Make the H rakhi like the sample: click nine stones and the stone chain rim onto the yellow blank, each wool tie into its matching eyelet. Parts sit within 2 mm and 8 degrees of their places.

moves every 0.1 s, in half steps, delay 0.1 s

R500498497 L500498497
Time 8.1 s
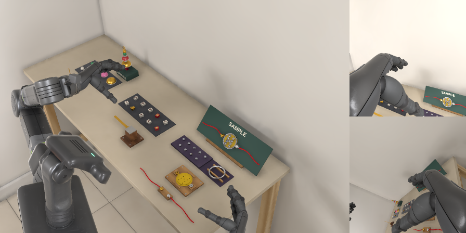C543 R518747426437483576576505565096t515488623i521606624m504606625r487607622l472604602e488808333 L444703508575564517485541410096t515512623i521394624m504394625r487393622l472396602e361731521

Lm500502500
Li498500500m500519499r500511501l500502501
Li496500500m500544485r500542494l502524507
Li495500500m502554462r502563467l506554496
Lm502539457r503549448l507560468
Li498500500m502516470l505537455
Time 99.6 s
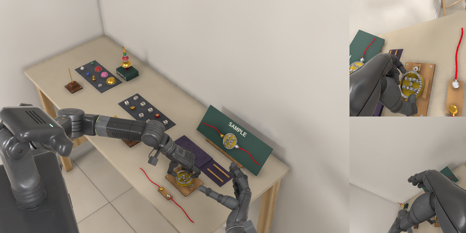C543 R519722426437483576576505565096t515488623i521606624m504606625r487607622l472604602e487774324 L494802493500600499401500517034t515487612i515420612m506455563r490458556l478458551e395753516

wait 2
L500500500
L500504500
L499508499
L499506499
L499506499
L500504497
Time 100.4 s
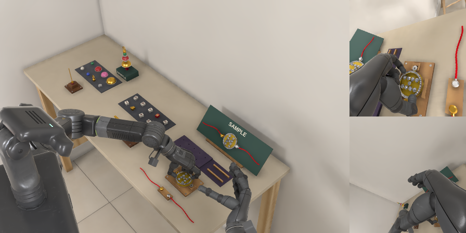C543 R519722426437483576576505565096t515488623i521606624m504606625r487607622l472604602e487774324 L495804493500600499401500517034t515487612i515420612m506455563r490458556l478458551e395754516

L500504497
L499502499
L499504499
L499506499
L497512500
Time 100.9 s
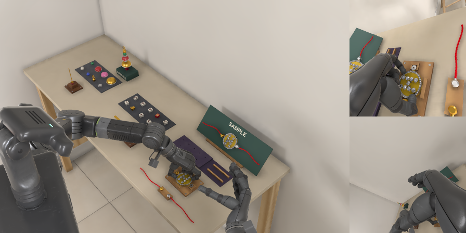C543 R519722426437483576576505565096t515488623i521606624m504606625r487607622l472604602e487774324 L495805493500600499401500517034t515487612i515420612m506455563r490458556l478458551e395754516

L497518500
L496524499
L496528499
L496528499500500503500
L494528500
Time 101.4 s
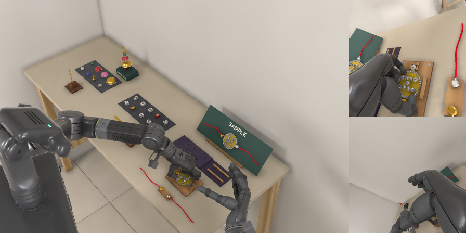C543 R518721425437483576576505565096t515488623i521606624m504606625r487607622l472604602e487774324 L495806493501600500401501517035t514488610i515420611m506455563r490458556l478458551e395755515

L494526500
L497518500
L497508500
L497504500
L497500500
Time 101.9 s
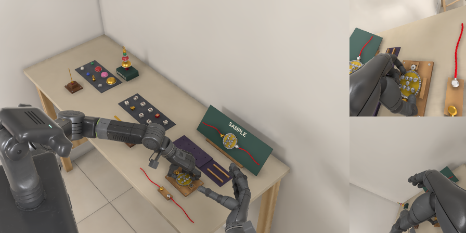C543 R519722426437483576576505565096t515488623i521606624m504606625r487607622l472604602e487774324 L495805493500600500401500517035t515487611i515420611m506455563r490458556l478458551e395755515

L499500499t501492498i501508498r500499500
L499500499
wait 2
Lt500494499i501506499
Lt500498500i500502500
Lt500501501i500500501
Lt500501502i500498502
Lt500503504i500497504
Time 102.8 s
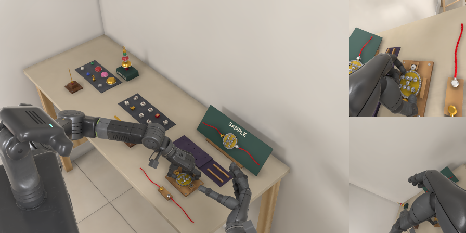C543 R519722426437483576576505565096t515488623i521606624m504606625r487607622l472604602e488774324 L495805493500600500401500517036t515488612i515420612m506455563r490457556l478458551e395755516

Lt499502504i500496505
Lt499505508i500494510m500500502r500501501l500501501
Lt500508510i501492511m500501506r500500503
Lt499505508i501491509m500502507r500501504l501502505
Lt501501503m500501507r500501503l501501504
Lt502499501i501490501m500500505r500503504
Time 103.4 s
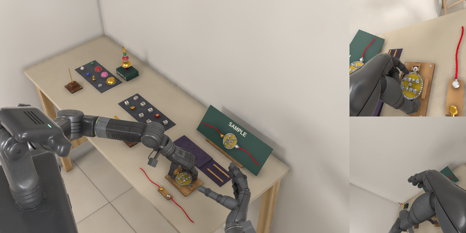C543 R518721425437483576576505565096t515488623i521606624m504606625r487607622l472604602e487774324 L495803493502600500401502517044t514497624i515418626m506456568r490458559l478460553e395754516

Lt500501500i501490499r500502504l501501503
Lt501498500i500491499m500500502r500501505l501501504
Lt500492501i499502500m500500499r500499501l500500502
Lt501487500i500506500m500500497r500500497l500499498
Lr500500497
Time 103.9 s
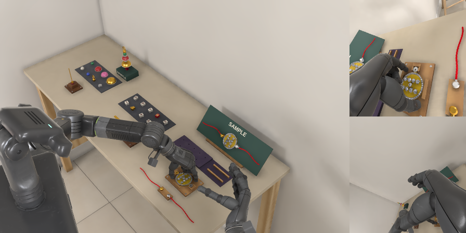C543 R518722425437483576576505565096t515488623i521606624m504606625r487607622l472604602e487774324 L495803493501600500401501517048t515497624i516410627m506457573r490460565l479461558e395754516

Li500507500m500500497r500500497
L497516500m500500497r500500497l501499498
L497512500
L497508500m500500497r500500497l500499498
L497502500t501497499i500502500m500500497r500499498l500500498
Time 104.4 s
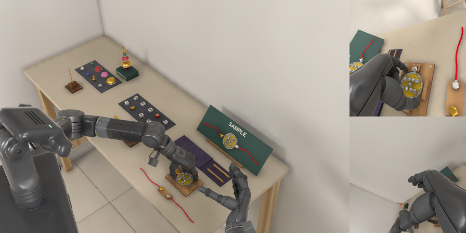C543 R518722425437483576576505565096t515488623i521606624m504606625r487607622l472604602e487774324 L495803492501600500401501517043t515491624i515410626m506457568r490460560l479460554e395754516

L497498500m500499498l500500499
L497492500m500499500r499498500
L500484500t500498499r499499501l500500501
L500480500t500509501i500497499m500501508r500501504l500501503
L499484499r500503505l501502504
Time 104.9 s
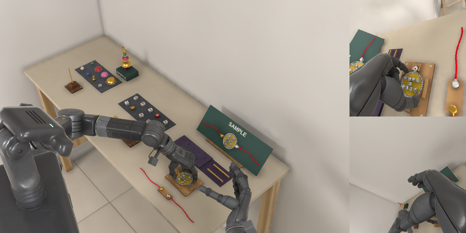C543 R519722426437483576576505565096t515488623i521606624m504606625r487607622l472604602e488774324 L494802493500600500401500517039t516488623i515412626m506456566r490458558l478459553e395753516

Lm500500506l501502504
Lr500500502
Lr500500502l500500502
L499498496500498500500t500499499i500502498r500499503l500499502
L491498486501486499500t500494494i500508489r500499502
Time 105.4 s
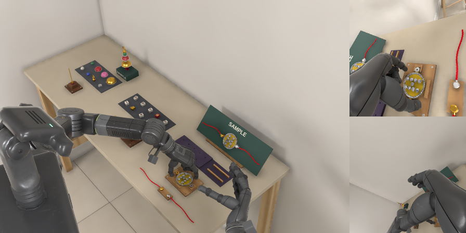C543 R519722426437483576576505565096t515488623i521606624m504606625r487607622l472604602e488774324 L494800493500600500401500517050t515498624i515409625m506456574r490461564l479462559e395753517

L483498475501472499500t501488486i501512483
L477496469501464496500t500489484i501511486
L477494469501462496500t500491488i501510493
L478496471501462496500t501490494i501509498
L478498471501462496500t500499499i500500499
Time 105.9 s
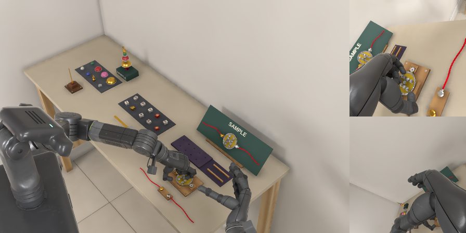C543 R519722426437483576576505565096t515488623i521606624m504606625r487607622l472604602e487774324 L489799486503600501401503486023t516481607i517428608m506456574r490460566l479461560e392758514

L477500469501462496500t500496499i500503499m500500498r500500498l500500498e503526483
L477500469501464499500t500498500i500503500m500500501r499500500l501500500e508528480
L478502471501464499500m500500501r500500501l500500501
L478504471501462496500t501497500r500500501l500500501
L480512472501464496500t500499499i500502499
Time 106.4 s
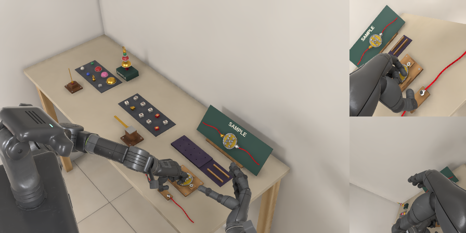C543 R519722426437483576576505565096t515488623i521606624m504606625r487607622l472604602e487774324 L484800478506600503412506453018t517477606i517431608m506456574r490460566l479461560e393766508

L483516475501466499500t500499500i500500501
L488516483501472499500i500501500
L493516490501480499500t500497500i500503499m500500498r500500498l500500498
Lt500499500i500499500m499500500r501500500l501500500
Lm500500501r500500501
